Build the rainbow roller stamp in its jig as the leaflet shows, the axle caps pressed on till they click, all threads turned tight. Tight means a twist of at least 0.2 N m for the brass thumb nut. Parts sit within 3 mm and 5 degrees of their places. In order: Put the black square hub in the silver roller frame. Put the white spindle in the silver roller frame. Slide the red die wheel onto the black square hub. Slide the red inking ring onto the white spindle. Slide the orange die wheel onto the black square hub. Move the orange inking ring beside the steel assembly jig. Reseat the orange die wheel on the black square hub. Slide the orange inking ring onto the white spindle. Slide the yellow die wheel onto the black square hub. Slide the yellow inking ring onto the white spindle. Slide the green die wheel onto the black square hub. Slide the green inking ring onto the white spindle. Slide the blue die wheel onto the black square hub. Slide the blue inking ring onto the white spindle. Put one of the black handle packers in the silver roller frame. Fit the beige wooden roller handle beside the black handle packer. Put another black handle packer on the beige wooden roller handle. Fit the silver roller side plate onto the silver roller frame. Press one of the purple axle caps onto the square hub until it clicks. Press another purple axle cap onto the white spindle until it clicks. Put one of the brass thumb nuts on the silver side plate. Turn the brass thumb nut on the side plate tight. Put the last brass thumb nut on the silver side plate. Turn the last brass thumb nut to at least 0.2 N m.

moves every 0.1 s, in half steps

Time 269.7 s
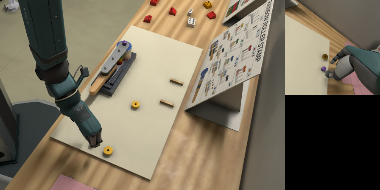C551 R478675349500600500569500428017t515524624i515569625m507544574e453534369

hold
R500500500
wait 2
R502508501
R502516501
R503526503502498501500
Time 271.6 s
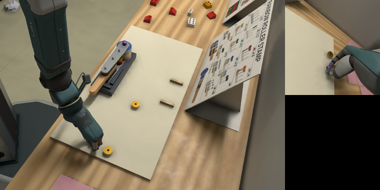C551 R479683350500600501570501428004t515531624i516557625m507544571e454542369

Rm500500497
R500498500t501512496i502489496m500500497
R500488500t502519494i503482493m500500497
R501478503500498500500t503522492i504479491m500500497
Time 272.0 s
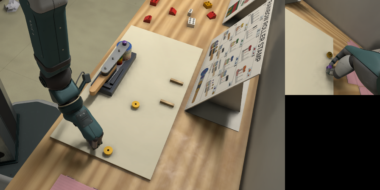C551 R479682350500600500570500428004t515532624i516557625m507544568e454541369

R503470519500496500500m500500497
R508466540500492500500t503522492i504479491m500500497
R512468567500486500500m500500497
R515470586500480500500
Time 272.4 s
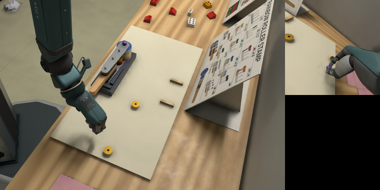C551 R480675360500600500575500434003t515532624i516557625m507544564e457535373

R518468596500478500500
R518468600500476500500
R519468603500474500500
R521468603502474501500
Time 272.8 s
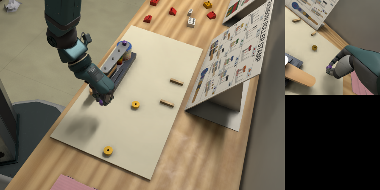C551 R484668381500600499586500449003t515532624i516557625m507544563e465528385

R521468603502474501500
R519468603502472501500
R518468604500472500500
R520468605501472498500
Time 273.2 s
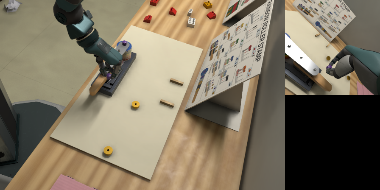C551 R488661402500600499595500468003t515532624i516557625m507544563e471521401

R521468603502472501500
R519468603502470501500
R517470602500470500500
R517474597501472498500
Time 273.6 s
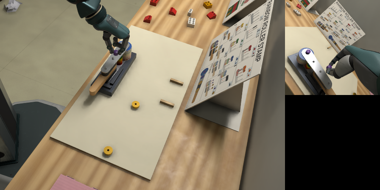C551 R492654423500600499599500489003t515532624i516557625m507544563e473514419

R515492581502478501500
R510512560502484501500
R505524535
R503526514
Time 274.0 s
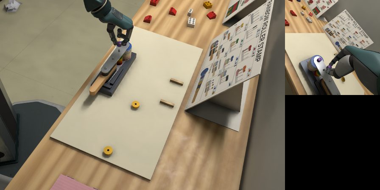C551 R494656433500600500600500499003t515532624i516557625m507544563e475515429

R500516504
hold
hold
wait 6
R500502500
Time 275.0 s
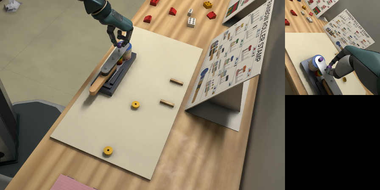C551 R493658433500600500600500499003t515532624i516557625m507544563e475517430

R500506500
R498508499
R498510499
R500512500
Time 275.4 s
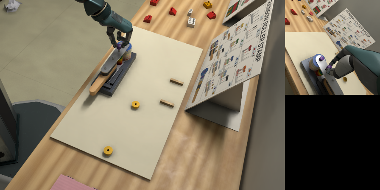C551 R493659433500600500600500499003t515532624i516557625m507544563e476519430

R500510500
R500510500
R500510500
R500508500
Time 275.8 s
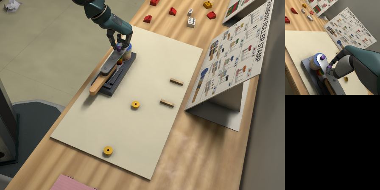C551 R493662433500600500600500499003t515532624i516557625m507544563e477522430

hold
hold
hold
R500502500t505527489i505475488m500501499
R500506500t505528488i505474487
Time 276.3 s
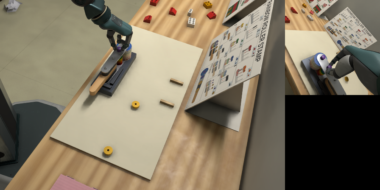C551 R493662433500600500600500499003t515533624i516557625m507545563e477522430

R500508500t505529488i506473487
R500510500i505473487
hold
R500508500
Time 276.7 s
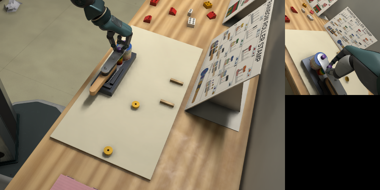C551 R493663433500600500600500499003t516533624i516557625m507545563e477523429

hold
R499506502
hold
hold
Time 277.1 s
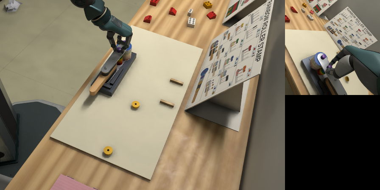C551 R493663433500600500600500499003t516533624i517557625m507545563e477523429

R499504502
R499500502t503522492i503479491
R499498502t501508498i501493498
R499496502t500499500i499501500
Rt500497500i499503500
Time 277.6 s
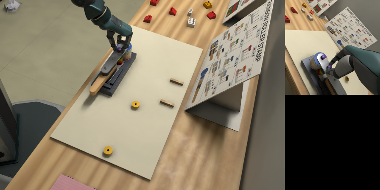C551 R493663433500600500600500499005t515532624i517559626m507545562e477523430

Rt500495500i499504500
R500500500t501493500i499508499m500499505
Rt500496500m500499506
Rt500499500i499504500m499498508
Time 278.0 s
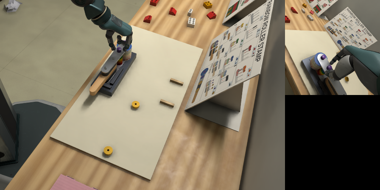C551 R493663433500600500600500499015t515525624i516566625m507544567e477522430

Rm499499507
Rm500500502
Rm500500502
R500498500m500500502
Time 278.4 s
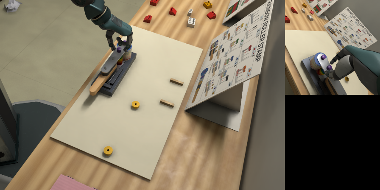C551 R493663433500600500600500499014t515526624i515567626m506543572e477522430

R500488500
R500476500
R501464496
R504462489500502500500t500494500i500507500
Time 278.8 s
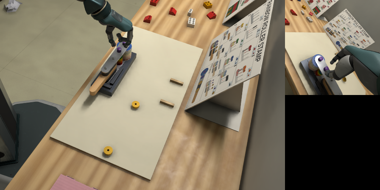C551 R493657433500600500600500499014t515526624i515568626m506543574e475518429

R512480470500508500500t500492500i500508500
R518504449500514500500
R527526429500518500500
R530538415500522500500
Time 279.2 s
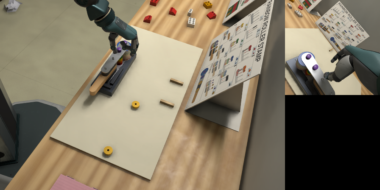C551 R498659421500600500599500488026t515518624i515575626m506543574e475517422

R530544411500522500500
R530544409500522500500
R531544407500520500500
R530542409498518499500
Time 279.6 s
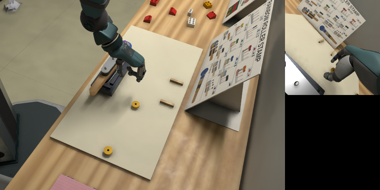C551 R505668402499600500596501472026t515518624i515575626m506543574e475526409

R527538416498516499500
R524534425500514500500
R518524445500510500500
R510514465498506499500
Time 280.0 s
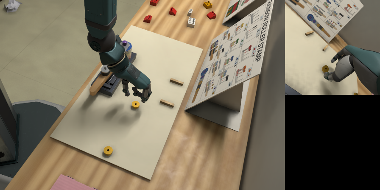C551 R510675389499600500593501463026t515518624i515575626m506543574e473534400

R503506482
hold
hold
R500500500
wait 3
R501508503
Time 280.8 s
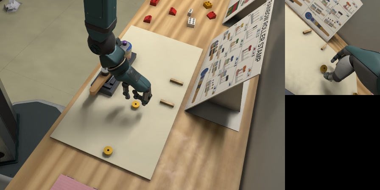C551 R510675387499600500593500463026t515518624i515575626m506543574e473535398

R500516504
R502526505500500500500
R501532507t500505501i500495500
R502530505
